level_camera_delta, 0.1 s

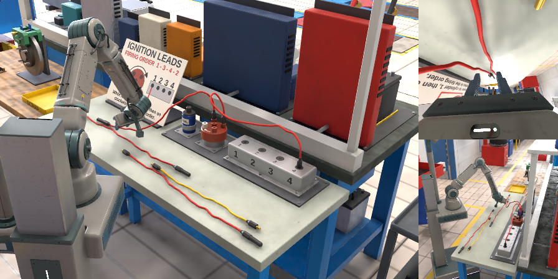R -345 928 1737, -43 69 58, -80 1 -60, 36. Base. Camera 983, 1 49 87, 100 -1 0

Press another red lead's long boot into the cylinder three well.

R487499517499495499500 B500500500
